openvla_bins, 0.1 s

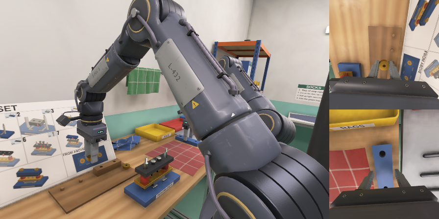R 148 174 1068, -10 97 20, 60 -11 79, 61. L -248 161 576, -9 97 21, -76 -20 62, 27. Base. Camera 406, 9 -97 -20

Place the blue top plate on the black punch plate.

128 131 129 128 128 128 141 130 122 116 128 126 128 0 128 128 128
